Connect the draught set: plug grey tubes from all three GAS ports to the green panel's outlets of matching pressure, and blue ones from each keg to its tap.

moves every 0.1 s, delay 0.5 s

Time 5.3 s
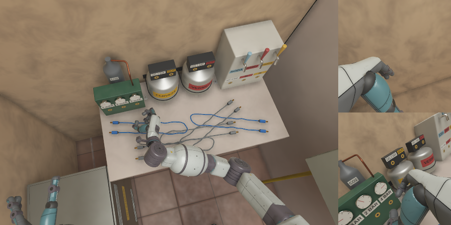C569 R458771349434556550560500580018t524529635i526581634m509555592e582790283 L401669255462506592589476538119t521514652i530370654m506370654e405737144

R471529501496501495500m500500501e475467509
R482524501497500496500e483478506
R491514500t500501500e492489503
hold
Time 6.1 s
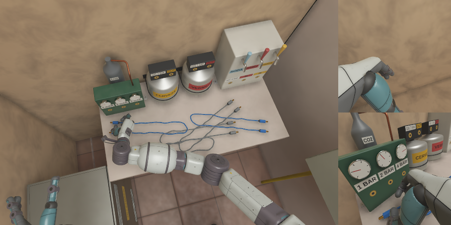C569 R428796351447573544563499577017t524532634i526583635m508554593e551769283 L401669255462506592589476538119t521514652i530370654m506370654e405737144

R484526520e482474504
R485528517e481476500
R490527511e485483498
R495519505500498500500e493489501
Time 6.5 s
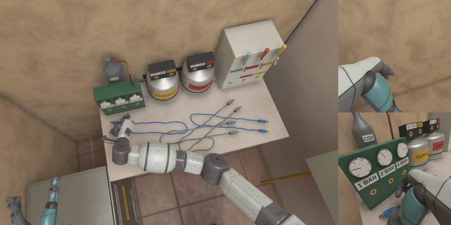C569 R428796351447573543563500578016t524532634i526584635m508554593e551768284 L401669255462505592589476538119t521514652i530370654m506370654e405737144

R499510500500493500500e510493512
R501504499500487500500e523494522
R502502498499483500500e530498525
R501501498499482500500e531505520
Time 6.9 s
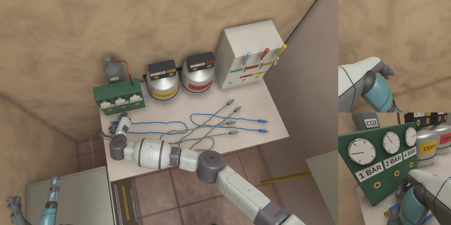C569 R422807358447573543563500578018t524532634i526585636m508554593e544759285 L401669255462506592589476538119t521514652i530370654m506370654e405737144

R501501497499482500500
R501501497500482501500
R501500497500482501500m500500501
R501501497500482501500t499500499
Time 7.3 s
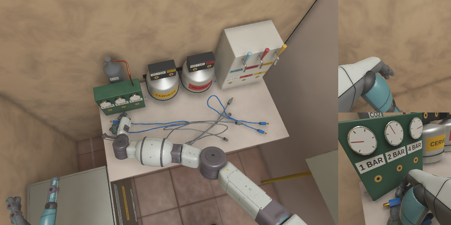C569 R421811358442573537553500585018t524531634i526585636m509554592e546756289 L401669255462505593590476538119t521514652i530370654m506370654e405737144

R500501498500482501500
R500501498500482501500
R499501497500482500500t499500500m500501501e517493512
R499502498499483500500i499499499
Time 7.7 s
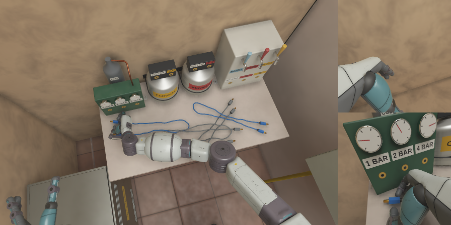C569 R421811356436573521531500595018t525531634i526585636m509554592e558757296 L401669255462505593590476538119t521514652i530370654m506370654e405737144

R499503500499489501500
R500505502i499498499
hold
R499504501500499500500
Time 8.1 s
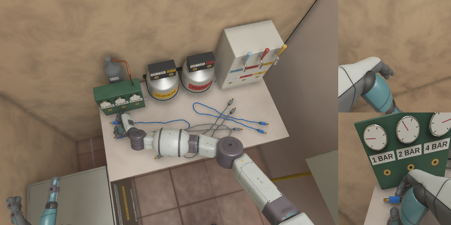C569 R421811354432573505507500600018t524531633i526586636m509554593e566757301 L401669255462505593590476538119t521514652i530370654m506370654e405737144

hold
hold
hold
Rm499501502
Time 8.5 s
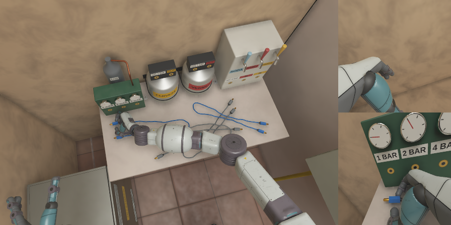C569 R421811354432573496495500600018t524531633i525585635m509554592e570755303 L401669255462505593589476538119t521514652i530370654m506370654e405737144

hold
Rm500501503
Ri499499500
hold
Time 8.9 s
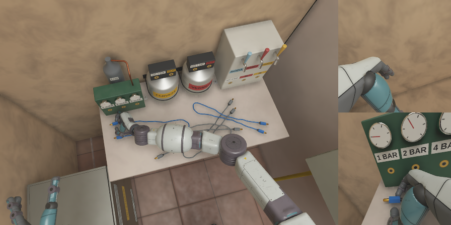C569 R421811354432573496494500600018t524531633i525585635m509554592e570755303 L401669255462505592589476538119t521514652i530370654m506370654e405737144

Rt501502500i500500501m500500501
Rt500505500
hold
hold
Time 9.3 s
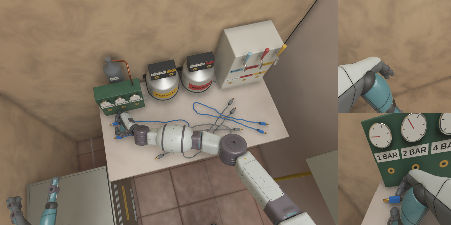C569 R421811354432573496494500600018t524531633i525585635m508554592e570755303 L401669255462505592589476538119t521514652i530370654m506370654e405737144

Rm500501501
Ri500500499
Rt500501500
Rt500501500
Rt500502500
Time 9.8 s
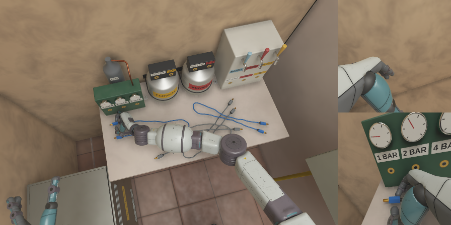C569 R421811354432573496494500600014t524535633i525585636m509554592e570755303 L401669255462505593589476538119t521514652i530370654m506370654e405737144

Rm500500501
hold
hold
hold
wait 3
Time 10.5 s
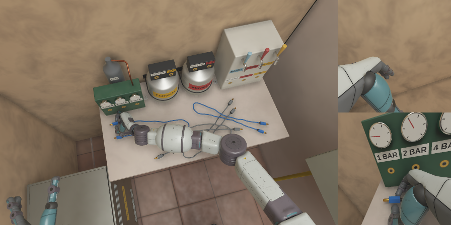C569 R421811354432573496494500600011t524538633i525586635m509554592e570755303 L401669255462505592589476538119t521514652i530370654m506370654e405737144

Rt500497500
Rt500500499i500497499m500500499
Rt501503498i501493498m500500496
Rt501507497i502491497
R500502500t501507498i501492498m500500496
Rt501506498i501494498m500500496
R501499498t500505499m500500496
R502490491499502501500t500505498i501495499m500500496
R504478485497504502500t500506498i501494499m500500496e509496505
R505465481495508503500t500507498i501493499m500500496e510493506
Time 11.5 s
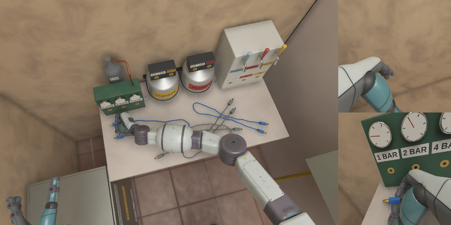C569 R421812354432573496494500600007t525540631i526580633m509554588e570755303 L401669255462505592589476538119t521514652i530370654m506370654e405737144

R506461483494510503500t500507497m500501497e507493506
R504476488495507502500t500508497i501493498e503497503
R501492496i501492497m500502499
Rm500501499
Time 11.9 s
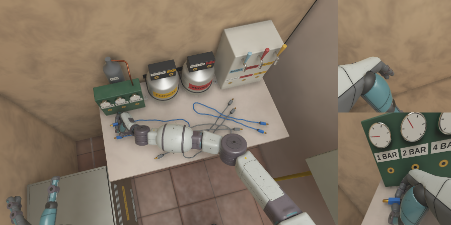C569 R421811353432573496495501600004t525542632i527578633m509554583e571755304 L401669255462505593589476538119t521514652i530370654m506370654e405737144

Rt501509496
hold
hold
R500499499
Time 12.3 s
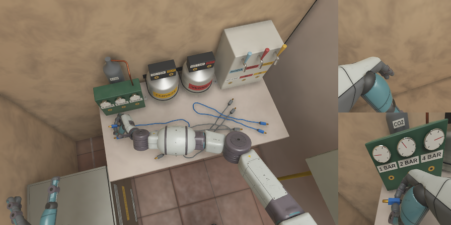C569 R423798346429570499505507600004t525542632i527578634m509555579e574753306 L401669255462505593590476538119t521514652i530370654m506370654e405737144

hold
hold
R515487504496507502500
R531474508492513504500t501515493i502487495m500500501e524499509
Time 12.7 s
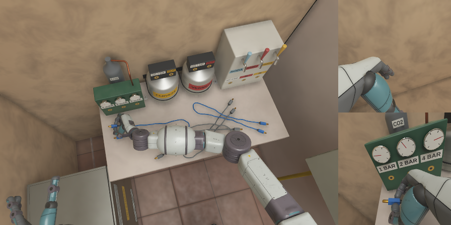C569 R423798347429570498505508600004t525542633i526577634m509556578e574753306 L401669255462506593589476538119t521514652i530370654m506370654e405737144

R541470512490516505500t503522489i504481491e531498511
R541476513490516505500t503522488i504481490e529500509
R540482514489516505500t503523488i503480490e528503507
R539484514489516505500t503523487e526503506
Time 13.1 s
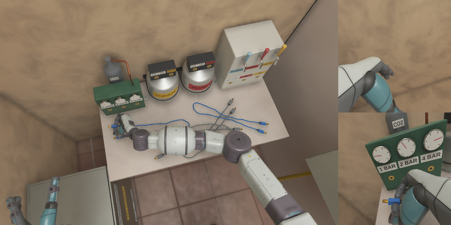C569 R423798346429570498505508600004t525542633i526577634m509556578e574753306 L401669255462505592589476538119t521514652i530370654m506370654e405737144

R538484514490516505500m500500499e525502505
R538484514490517505500i496483492e523501504
R538484514489517505500e521501503
R538484514489516505500t508523486e521501503
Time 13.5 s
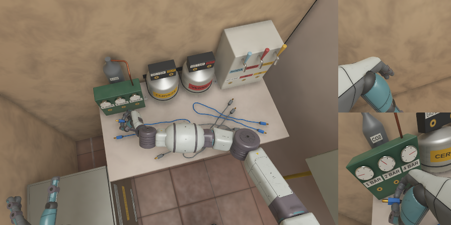C569 R437787350424565505524521595002t525543633i530576634m509556579e585753309 L401669255463505593590476538119t521514652i530370654m506370654e405737144

R537485514489516505500t510523486i491484492e520500502
R538485514490516505500i491483491e519500502
R537484514490516505500e518499502
R538485514489516504500t510524485
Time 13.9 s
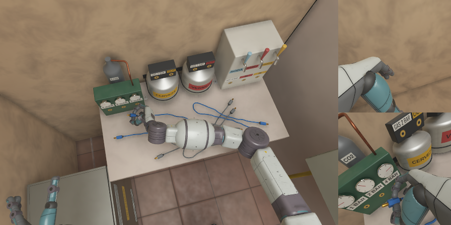C569 R452780356421560514542536583000t521544633i537572633m509556579e595754311 L401669255463505593590476538119t521514652i530370654m506370654e405737144

R538483515489517505500e512510497
R540484515489517505500e511514495
R540485516490516505500e512509497
R540482520490516505500e514499500
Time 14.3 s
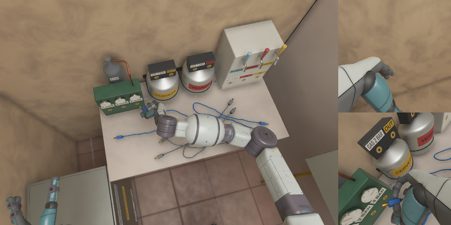C569 R468773362421556523556551566000t521544634i531575634m509556578e604754312 L401669255462505593590476538119t521514652i530370654m506370654e405737144

R540483526490517505500e512494502
R537486532490516505500e509492503
R526491538491514504500e501491504
R516496541492511503500
